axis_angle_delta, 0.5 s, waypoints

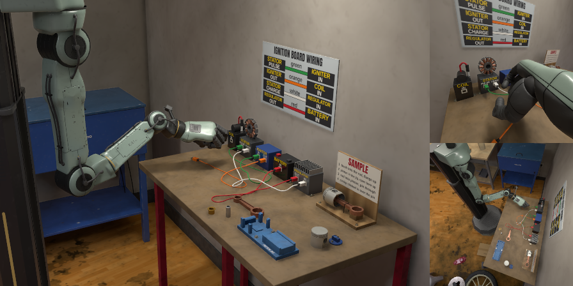R 567 243 74, 52 43 -73, 83 -45 33, 15, tips 22 33 129, 23 80 131, 8 52 90, -13 48 80. Base. Camera 217 -1505 734, 18 92 -35, 98 -19 0

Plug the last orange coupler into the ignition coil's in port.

position: -2.7 -1.5 -1.1; rotation: -0.33 0.03 0.94 33.6; thumb: 0.0 0.0 0.0; index: 0.0 0.0 0.0; middle: 0.0 0.0 0.0; ring: 0.0 0.0 0.0
base: 0.0 0.0 0.0
